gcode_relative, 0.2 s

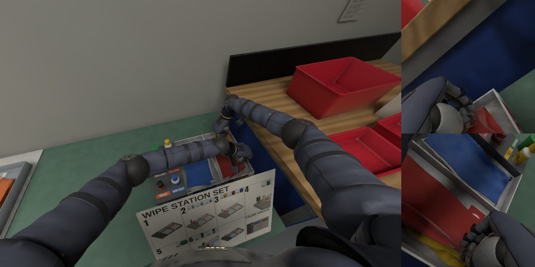R 616 -216 54, 7 -42 -91, -16 89 -42, 0, tips 16 39 124, 21 54 126, 4 53 125, -13 48 122, -28 49 109. L 443 -264 56, 3 -17 -99, -18 97 -17, 0, tips 16 -43 122, 22 -57 125, 4 -56 125, -13 -52 122, -28 -54 110. Base. Head -8 50. Camera 126 -11 687, 64 -9 -77, -14 -99 0

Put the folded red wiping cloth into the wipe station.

T1 G91 G1 X0.9 Y-7.0 Z-5.8 A-1.1 B-0.3 C0.0 S0.0
T2 G91 G1 X1.8 Y-7.5 Z-6.2 A-0.4 B-0.2 C0.0 S0.5
